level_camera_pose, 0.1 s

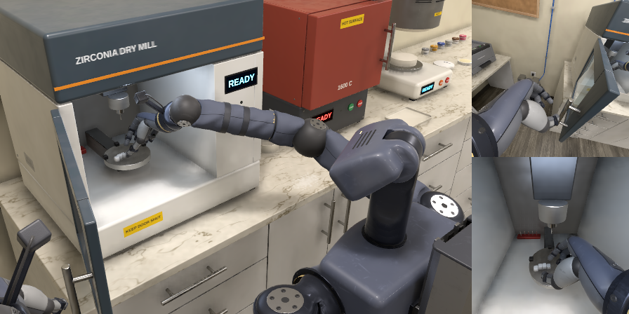R -278 603 1106, -59 80 -10, -32 -12 94, 16, tips 15 25 124, 15 68 125, 6 43 74, -10 40 66, -22 39 60. L -254 487 468, 29 71 65, 91 0 -41, 15, tips 15 -26 124, 15 -67 125, 6 -44 74, -10 -40 66, -21 -39 60. Camera 1705, 0 50 87, 100 0 0
R431651526441580490468488594016t500500500i500500500m500500500r500500500l500500500 L436622367529571565591500459015t500500500i500500500m500500500r500500500l500500500

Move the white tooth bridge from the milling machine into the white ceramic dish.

R428653526441580490467488594016
